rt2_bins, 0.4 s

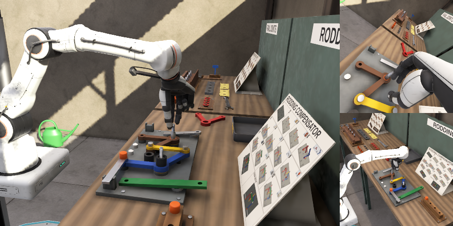R 667 73 989, 3 1 -100, 16 99 1, 35, tips 21 39 176, 34 95 178, 9 94 178, -14 57 94, -31 56 84. Base. Camera 796 -900 1341, -13 94 -31, 99 15 2

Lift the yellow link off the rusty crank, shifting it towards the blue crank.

0 123 94 91 128 132 122 190 128 128 128 128 128 128 128 128 128 128 128 128 128 128 128 128 128 128
